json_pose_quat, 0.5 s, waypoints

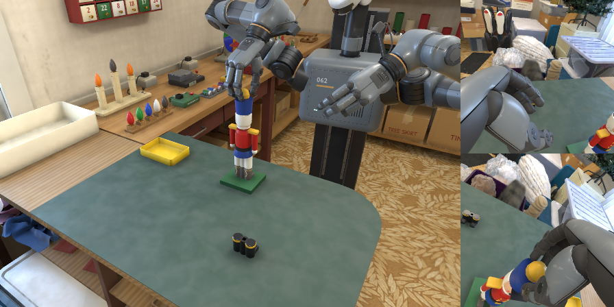R 480 -203 291, -1 2 -100, 91 -41 -1, 34, tips 17 21 123, 26 72 125, 6 72 124, -13 40 66. L 507 20 303, -7 -70 -71, -99 10 -1, 36, tips 17 -21 124, 26 -73 125, 6 -73 125, -13 -40 67. Camera 1259 127 604, -77 -38 -51, -43 90 -1
{"right": {"position": [0.480, -0.203, 0.291], "rotation": [0.010, -0.839, -0.544, -0.003], "gripper": 0.034, "thumb": [0.017, 0.021, 0.123], "index": [0.026, 0.072, 0.125], "middle": [0.006, 0.072, 0.124], "ring": [-0.013, 0.040, 0.066]}, "left": {"position": [0.507, 0.020, 0.303], "rotation": [0.282, 0.618, -0.686, 0.259], "gripper": 0.036, "thumb": [0.017, -0.021, 0.124], "index": [0.026, -0.073, 0.125], "middle": [0.006, -0.073, 0.125], "ring": [-0.013, -0.040, 0.067]}}

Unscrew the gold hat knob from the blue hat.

{"right": {"position": [0.482, -0.205, 0.292], "rotation": [0.005, -1.000, -0.029, -0.002], "gripper": 0.026, "thumb": [0.017, 0.025, 0.123], "index": [0.025, 0.067, 0.125], "middle": [0.006, 0.067, 0.124], "ring": [-0.013, 0.041, 0.065]}, "left": {"position": [0.507, 0.020, 0.304], "rotation": [0.284, 0.614, -0.690, 0.258]}}
